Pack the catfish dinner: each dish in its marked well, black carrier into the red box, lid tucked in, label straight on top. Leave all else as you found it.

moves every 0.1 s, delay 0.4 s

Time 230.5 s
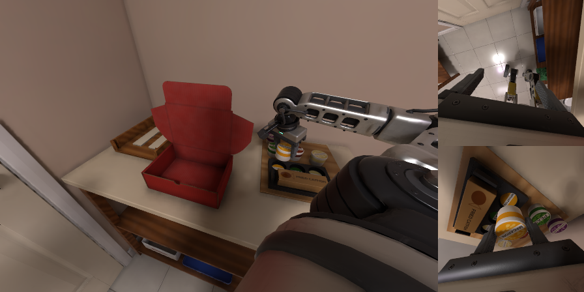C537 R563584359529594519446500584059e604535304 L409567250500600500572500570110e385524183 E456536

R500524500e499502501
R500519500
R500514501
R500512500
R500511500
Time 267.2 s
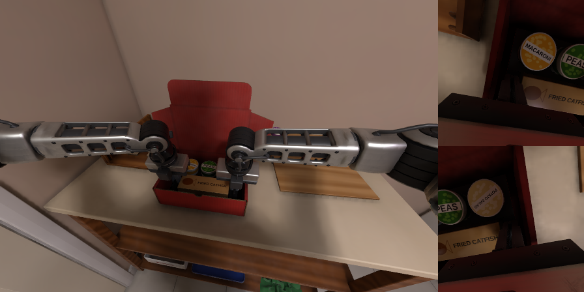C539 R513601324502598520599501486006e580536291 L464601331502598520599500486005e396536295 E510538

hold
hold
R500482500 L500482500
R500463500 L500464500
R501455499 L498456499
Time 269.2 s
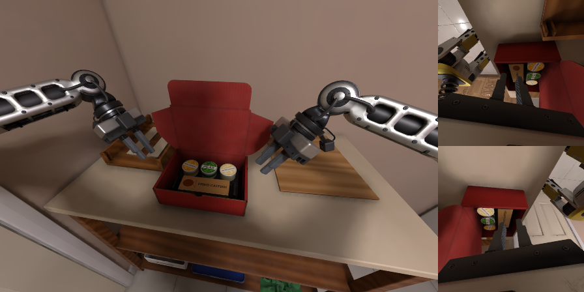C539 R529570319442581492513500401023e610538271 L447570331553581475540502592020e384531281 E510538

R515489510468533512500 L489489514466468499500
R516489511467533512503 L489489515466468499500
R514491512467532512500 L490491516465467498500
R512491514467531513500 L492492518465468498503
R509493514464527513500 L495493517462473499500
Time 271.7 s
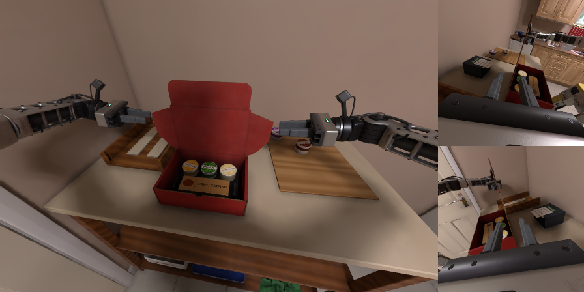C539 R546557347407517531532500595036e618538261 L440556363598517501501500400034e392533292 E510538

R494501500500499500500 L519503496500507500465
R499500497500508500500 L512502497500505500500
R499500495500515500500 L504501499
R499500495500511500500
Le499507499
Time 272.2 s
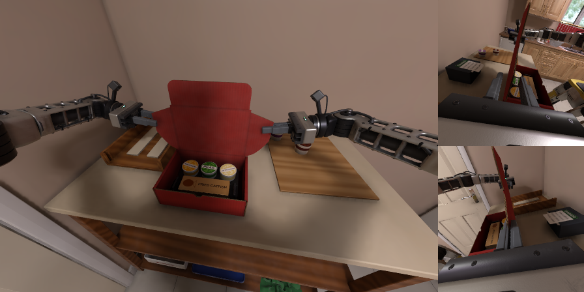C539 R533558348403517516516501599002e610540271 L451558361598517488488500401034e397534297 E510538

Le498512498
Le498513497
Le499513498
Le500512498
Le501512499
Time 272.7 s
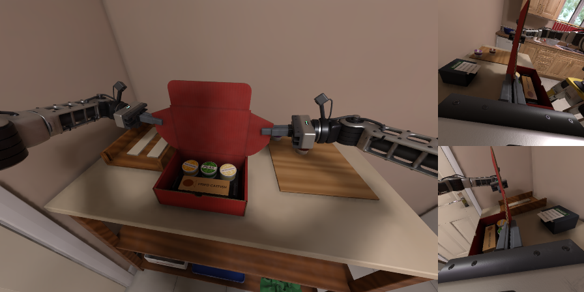C539 R533558347406517530530500595002e615540265 L453559361597517484484500401002e399536298 E510538

Le502513500
Le502512499
Le503512500
Le503511500
Le504511500
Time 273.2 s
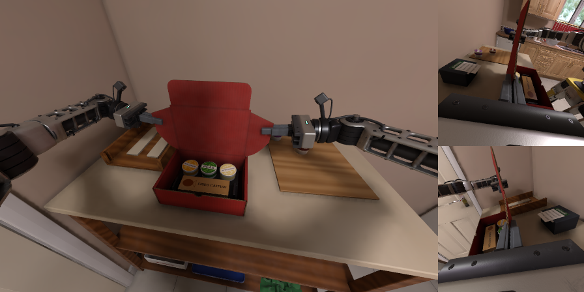C539 R533558347406517530530500595002e615540265 L453558361597517485484500401002e399542297 E510538

Le505512500
Le506513501
R499500499499506500500 L500500499500498500500
R497501496499518500500 L500500497500491500500e483512482
R495501492500529500500 L500500495500486500500
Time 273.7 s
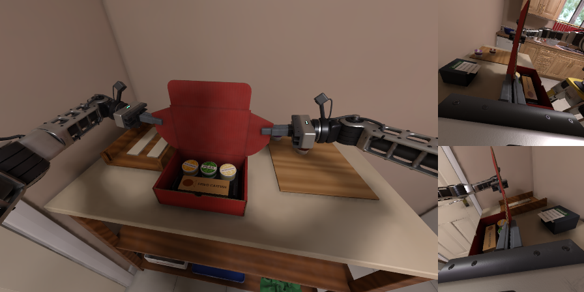C539 R533558347406517529530500595002e615540265 L453559361597517485485500401002e401549297 E510538

R493501491500532500500 L500500493500480500500
R493500492499530500500 L501499492500475500500
R493500493499528500500 L502499491500473500500e459483447
R492500495499528500500 L503499490500471500500
R492500496499528500500 L505499490500469500500
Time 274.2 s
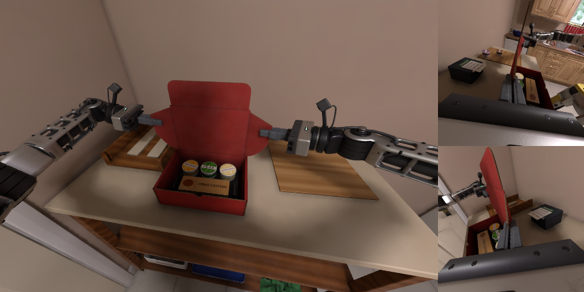C539 R532558345419517556557500582002e619539259 L452559360599517500500500400002e396555290 E510538

R493500497499526500500 L506498490500468500500
R494500498500519500500 L508499491500468501500
R497501499500512500524 L508499492500470501500
R500500499500501500500 L506500494500477500500
R503499499500490500523 L503500496500485500524
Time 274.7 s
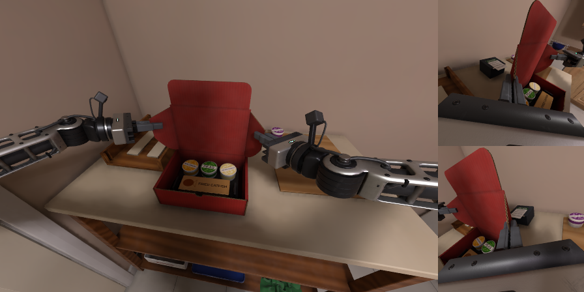C539 R528558341459517590591500541002e617533263 L454558355584517551552500415002e376545264 E510538

R512497494500481500500 L500499498500497500500
R519496488500475500500 L497498499500508500500
R515497488500481500500 L497500499500509500500
R506499494500491500500
hold
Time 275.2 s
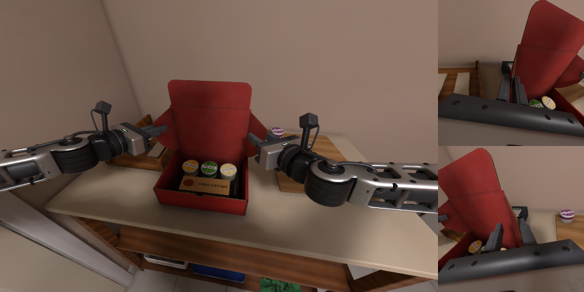C539 R528558340464518591593500537034e613534268 L457558351555517582583500445023e374536258 E510538

hold
hold
hold
hold
Le501501501
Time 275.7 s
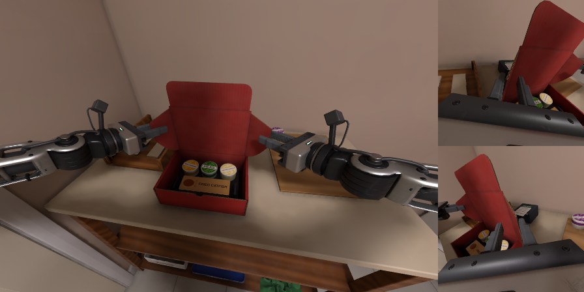C539 R533557336444518581583500556034e623533253 L456558351562517577578500437026e373533258 E510538

L501500500500501500508e501501500
R502500500500498500500 L500499499500502500500e500499500
R504500499500496500500 L498499499500503500500
R505499499500496500500 L497499499500504500500e499494500
R505498499500496500500 L496499499500504500500e499492500
R505499499500496500500 L495501499499505500500e500493500
R505500499500496500500 L495501499499505500500e500495499
R505499499500496500500 L495500499500506500500e499518492
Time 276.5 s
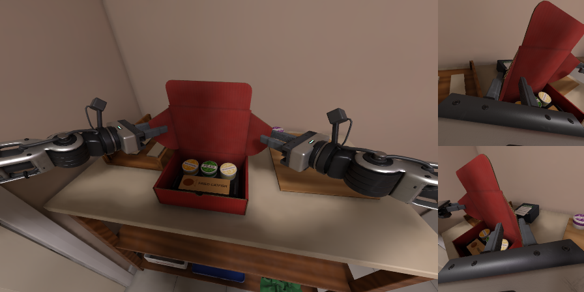C539 R534556336442518579581501559034e623532252 L455557351564517575576500435034e373532257 E510538

R505499499500496500500 L495499498500506498500e499520492
R505500499500495500500 L494499498499508498500e498522491
R504499499500495500500 L492499498499510498500e498523491
R505499499500496500500 L491499497499511498500e498523490
R505499499500496500500 L489498497499513498500e498524490
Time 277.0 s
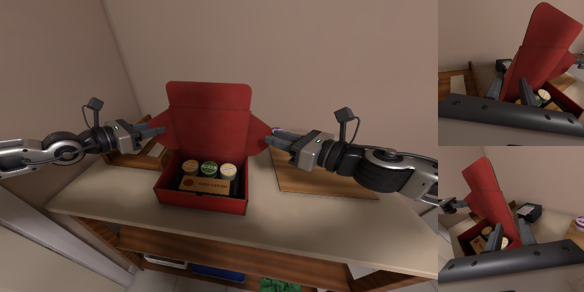C539 R537556336436518575576500565034e625532248 L454558351567518572573501432034e373530257 E510538

R505500499500496500500 L487498496499515498500e498524489
R505500499500496500500 L486498496499516498500e498524489
R505499501500494500500 L483498496499519498500e498524490
R508499512497485496500 L474497497499528499500e499520495
R512500523494476491500e488485530 L463495498499537499500e501512504
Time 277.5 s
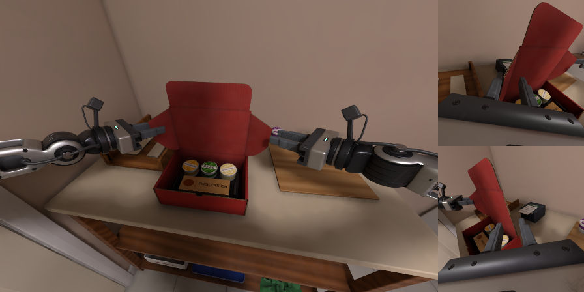C539 R539556335430518569570500571034e626533245 L454558351567518572573501432034e373530257 E510538

R513499527493473489486e481485541 L454494501498547499500e507483523
R506502518494476488500 L451494510496556503500e516474545
R499502510496479488500 L449493520494566507500
R496503506496481488500e476488533 L447493531492576510500
R496504506497485490500 L474480514493589501486
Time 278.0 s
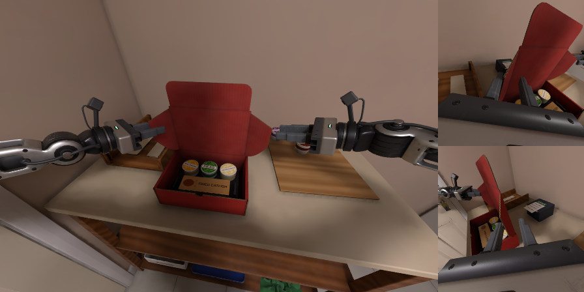C539 R544556342416527547549500587034e624530250 L454558351567518572573501432034e373530256 E510538

R498504504498492495500 L506461491497593491500
L525443479503587488500
R502500498500500500500 L530450477505576490500
L524464483504558497500
L515479490503535501500
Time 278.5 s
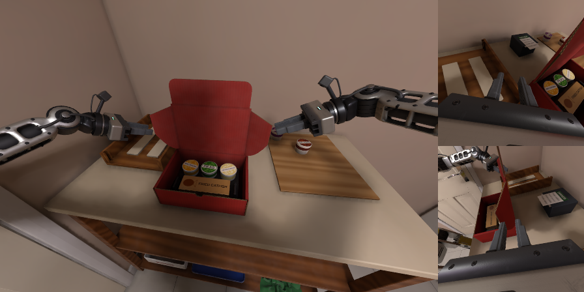C539 R543557346413547514516500599020e612524269 L435570367568550553561500421020e377545265 E510538

R500500500
hold
L499501501500499501500
hold
hold
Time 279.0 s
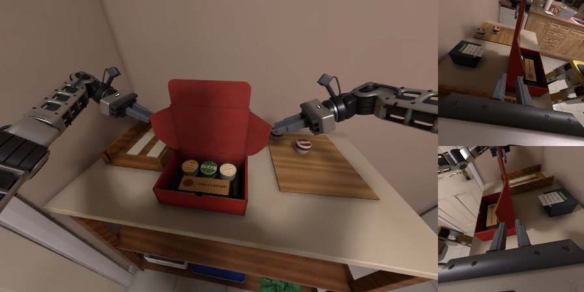C539 R543557346413547513515501599020e611523270 L443557362588546486484500401020e402545299 E510538

hold
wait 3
L498500500
hold
hold
hold
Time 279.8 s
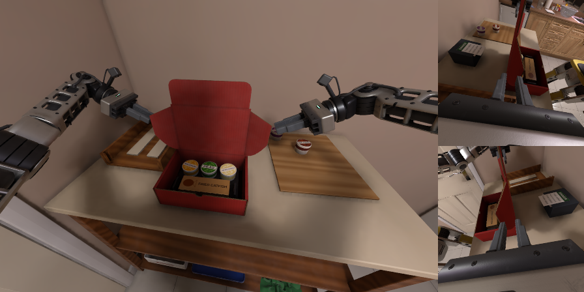C539 R543557347413547513516501599020e611524270 L443557362587547486484500401020e402545299 E510538

R491501502500500500503 L510501499500500500503
R482502504500500500515 L520501497500500500515
R478502501 L522501494
R479501497500500500515 L520502492500500500515
R479501495 L519502490
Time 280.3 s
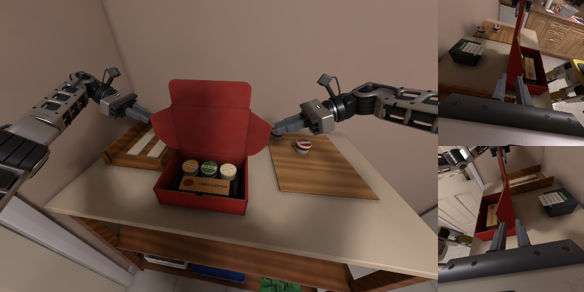C539 R543557347413547514516500599021e611524270 L443557362587547486484500401020e402544299 E510538

R479501495500500500507 L518501490500500500507
R479501497 L519502491
R478501499 L520501492
R479501500 L520501493
R481500500501500500494 L518501494501500500494
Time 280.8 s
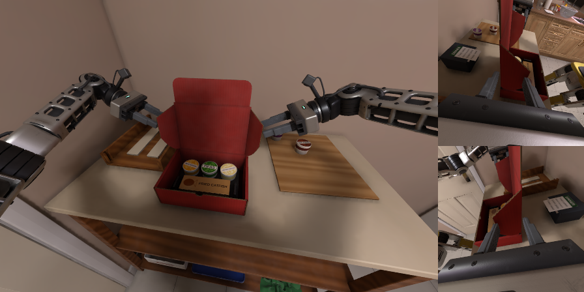C539 R532557346413547513515501599058e609523273 L453557358587547486484500401057e400548297 E510538

R487500497503501499500 L511501493503500499500
R494501492507501499500 L503502491506499499500
R497504484514500498500 L498504484514499498500
R496508477521500497500 L496507477522500496500
R496512474525500496500 L496511474526500496500
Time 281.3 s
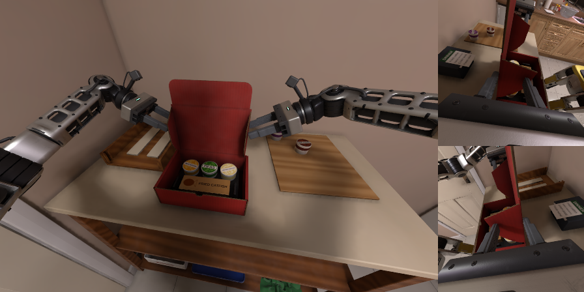C539 R522558345413547513515500599051e606522275 L463558354587547486484501401051e398551294 E510538

R496515475527500495500 L496514474527500496500
R496518476527500495500 L496518476527501496500
R496519477526500496500 L497520477526501496500
R496519481524500497500 L498519481523500496500
R497517486520500497500 L499518486520500497500
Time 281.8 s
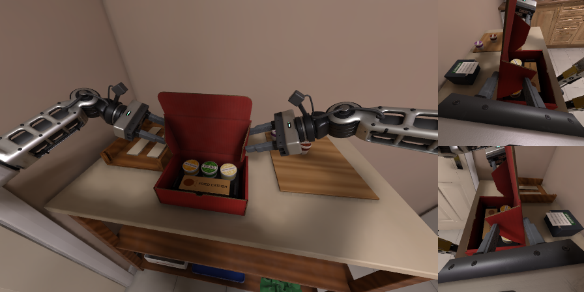C539 R520562335415544530515466593052e613523267 L462562344590544503486535407051e387553280 E510538

R498513490514500497500 L499514491515500498500e495496485
R498510494509500498500 L499510494510501498500e498501491
R499505498505500499500 L500506497e499501496
L500503499501500500500e499500498
R500501501
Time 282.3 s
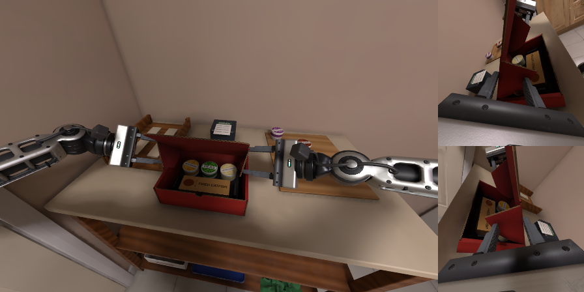C539 R518571325418533547511429569052e619529260 L460571334592533519489571431051e376547261 E510538

hold
L498500500500500500497
L490495499499502498500
L482489496499506495492
R499500500 L484478488498514488500
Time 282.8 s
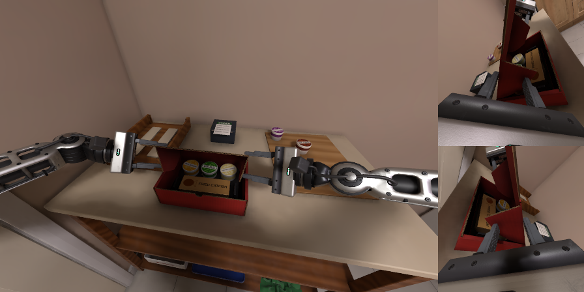C539 R518573324418531549510424564052e620531259 L460573333593531521489576436051e375547258 E510538

L492469480497522481493
L497464475496527476500
L499465473496528476500
L506474478497521483500
L515484484499511491500
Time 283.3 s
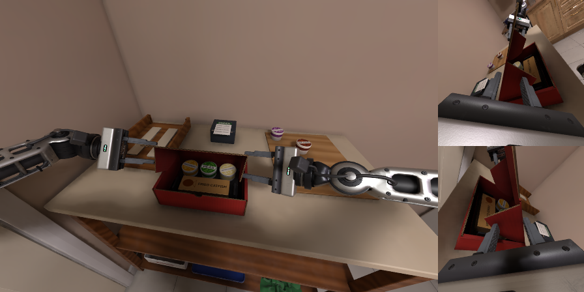C539 R518573324418531549510424565052e620531259 L454568330597523511489575435041e375547258 E510538

L521491488500504496500
L523495491500501499466
L515498496
L505499499500500500500
hold
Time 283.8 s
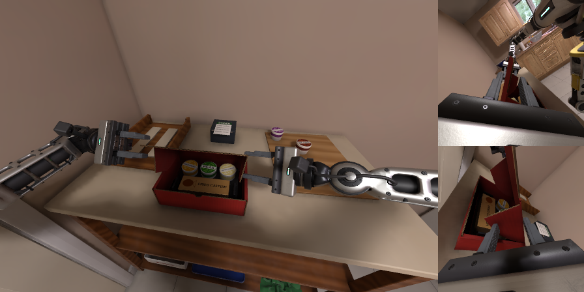C539 R518573324418531549510424565052e619531259 L457552318595489472490576436034e382562265 E510538

R501500499
R512497497
R522494494501498499500 L500501499502500500500
R521493493506488493500 L500504497510500499500
R513495493512478485500 L500509495520501497500
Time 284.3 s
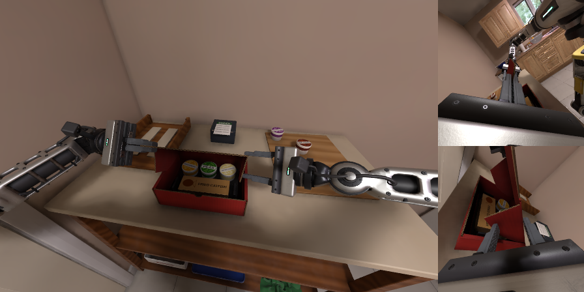C539 R518573324418531549510424565052e620531259 L463551316595489472490576435002e383563265 E510538

R509497495517470479500 L499515493533501495500
R507497495520465476500 L499520492544501493500
R507498495520464476500e489487524 L499524494552500492500
R507498495520464475500e487483527 L500527496556500491500e506511497
R507499495520464475500e484483528 L500527501556500491500e515524495
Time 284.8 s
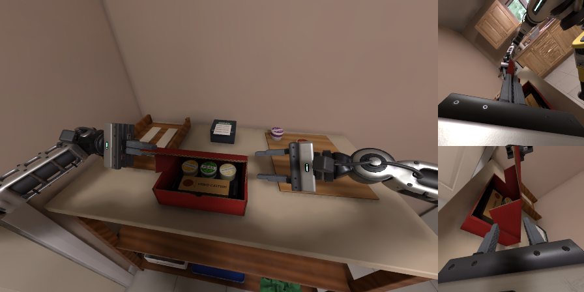C539 R526570321414539534485418554051e624539250 L462554315595492469493588452002e384565265 E510538

R506500496520464475508e482483528 L501525504554500491500
R505501496520464475500e481479525 L501521507547500492500
R502500495520464475523e479477524 L502516508540500493500
R498501492520464475500 L502511508530500495500
R493501492520464475521 L502506506521500496500
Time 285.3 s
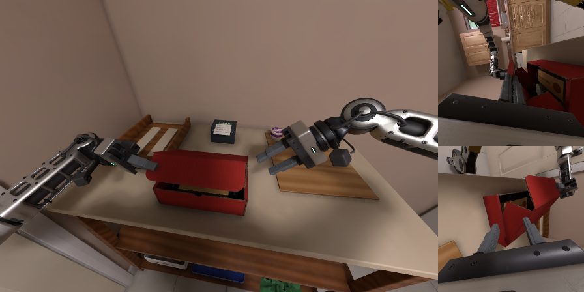C539 R530569318429570500430429493051e618533262 L462567313595508469507589544002e388574262 E510538

R489503491520464475500 L501504503511500497500
R486503493519466476509 L500501502505500498500
R479503496516471480500 L500499501
R469502500513477484500
R459502505510483488500
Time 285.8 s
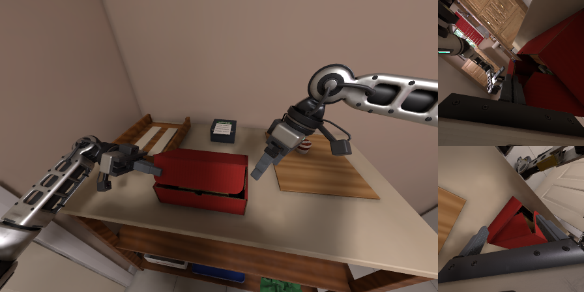C539 R529569315471596497437479425101e606521275 L463572316596516475514551585002e395582261 E510538

R453504508507488492500
R455506508505491494500
R461507508503493496500
R471510507502496498500
R481512506
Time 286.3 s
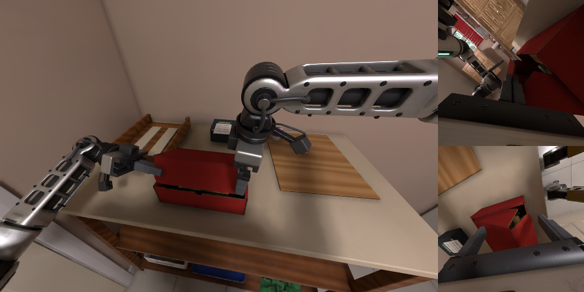C539 R513570315500599516476516404110e586512286 L463573316596516475514550586002e395582261 E510538

R491508504
R497502501
hold
hold
R500500500
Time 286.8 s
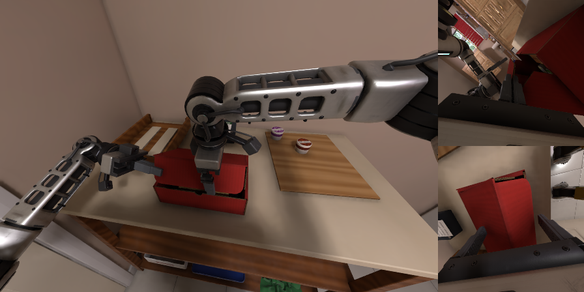C539 R497575318504598520485521403110e566513293 L463573316596516475514550586002e395582261 E510538

hold
L501499500
L502499500
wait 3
R500501504500501500500
R501502507 L501499500502500499510
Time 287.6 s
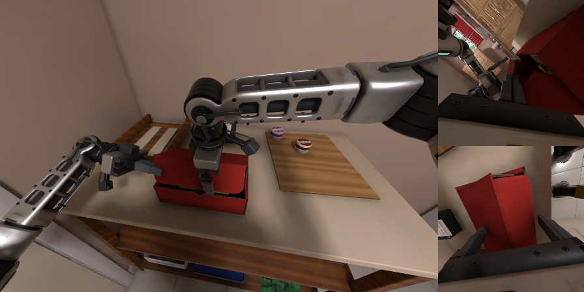C539 R497575318503598521485521403110e565513293 L463572316596516476514550586002e395582261 E510538

R501502505 L501499500502500499507
hold
hold
L498500500
L487497504
L474494507500500500520
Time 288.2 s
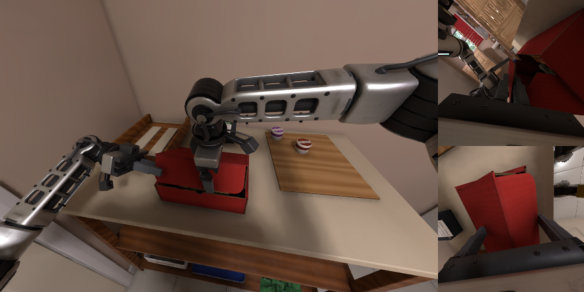C539 R497575320503598520484520403110e565514293 L463572316596516476514549586008e395582262 E510538

R501501503 L468487505
R501501504 L470480501500500500536
R501501504 L474473497
R501500504 L476467494500501500532
L476465492
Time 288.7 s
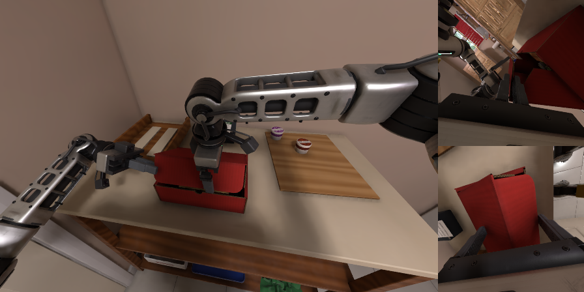C539 R497575320503598520484520403110e565514293 L458571318596515476514548586023e394581262 E510538

R500500502501500500460 L477467492
R500500501501500500460 L486479494
R500501500500500500490
R500501499499500500490
R500501500500500500481
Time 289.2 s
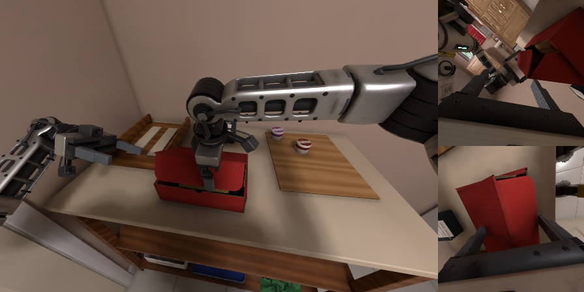C539 R497576321503598520484520403110e565514293 L445558316596515475515548587090e387572262 E510538

hold
R499501499500499500497
hold
R499501499499500500500
hold
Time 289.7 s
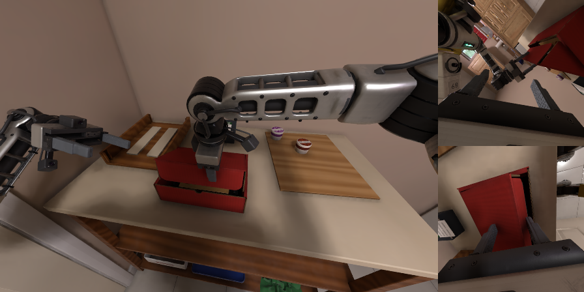C539 R497575322503598521484521404062e565514293 L440551314596515475515548586090e385570261 E510538

hold
R500501499
hold
R500500500500500500500
R499502500
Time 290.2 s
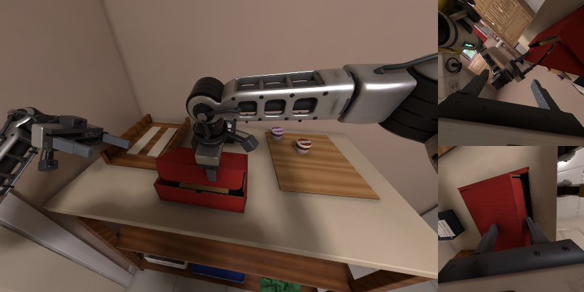C539 R497575322504598521484521404060e565514293 L440551314596515475515548586090e385570261 E510538

R497504499
R497507498
R497508498499500501500
R498509497498500501500
R498510497497500501509
R498511495496500501500
R498511494494500501509
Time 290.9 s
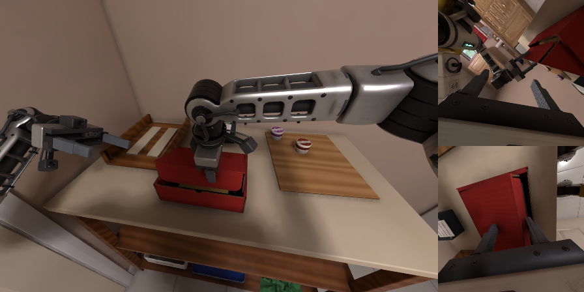C539 R497576322504598521484522404060e564514293 L440551314596515475515548586090e385570261 E510538

R498511492493500501500
R498510492494500501508
R498511491495500501500
R499512492496500501500
R499512494
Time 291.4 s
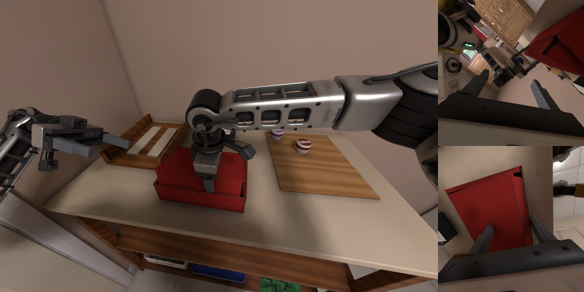C539 R496581319503599516483517403078e564517294 L440551314596515475515548586090e385570261 E510538

R500511497
R500509499
R500507500
hold
R500502500
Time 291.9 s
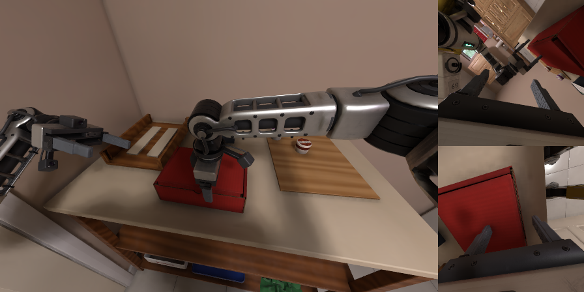C539 R495586316501600509483510402086e564521294 L440551314596515475515548586090e385570261 E510538

hold
hold
R500487500
R500474501500499500495
R501470507502499501500
R502475515505499502479
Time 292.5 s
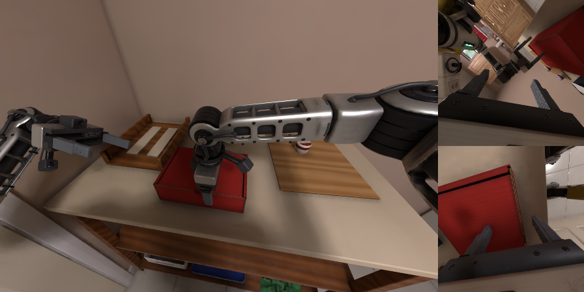C539 R495589316501600509483510402086e564522295 L440551314596515475515548586090e385570261 E510538

R504483533513497504500
R505492550520495505478
R506497558524494506500
R505498558525493507495
R505500557524493507500
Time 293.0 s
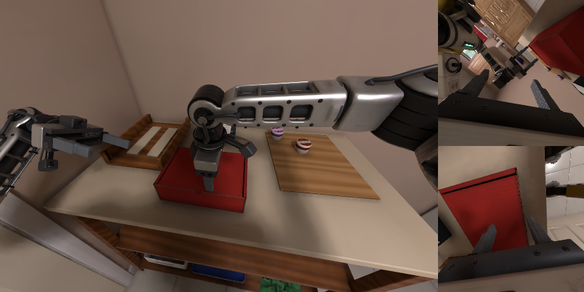C539 R496578319500599513484512402060e565517294 L440551314596515475515548586090e385570261 E510538

R505502555523494507500
R505505553522495506500
R505506552522495506500
R505507552523494506500
R505507548521494506500e502526501
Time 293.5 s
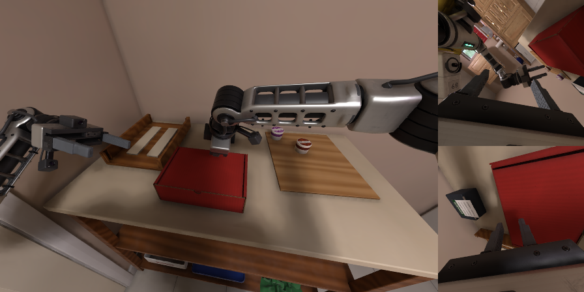C539 R498576347486585550491549414033e572519293 L440551314596515475515548586090e385570261 E510538

R503505529513496504500e500516501
hold
hold
hold
R501506509
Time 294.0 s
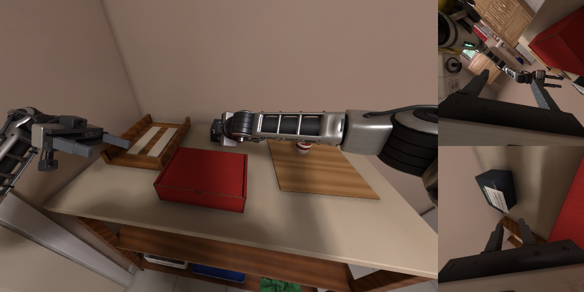C539 R501578375471557577491578438033e575531293 L440551314596515475515548586090e385570261 E510538

R502512517
R502515520
R503513519
R503511516
R502511514
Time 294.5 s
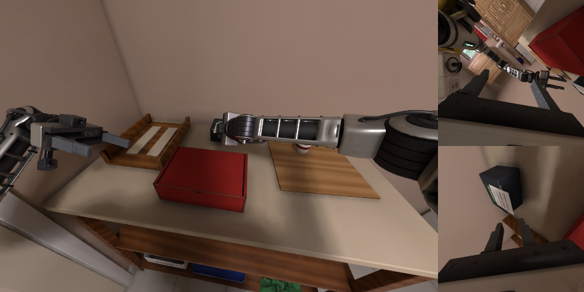C539 R501579379469553579491581442033e574532293 L440550314596515475515548586090e385570261 E510538

R502511514
R502510513
R502506508
R501501503501500500481
R500496501
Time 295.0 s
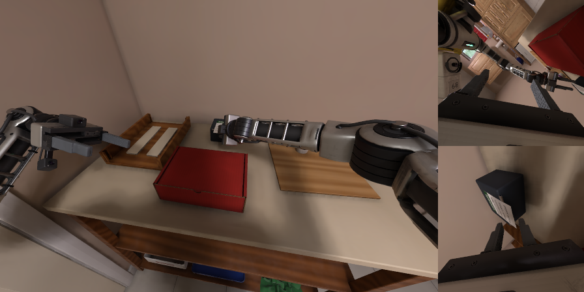C539 R503586388470554579491581442033e567537295 L440550314596515475515548586090e385570261 E510538

R500493501500500500474
R500491502
R500495501499500500495
hold
hold
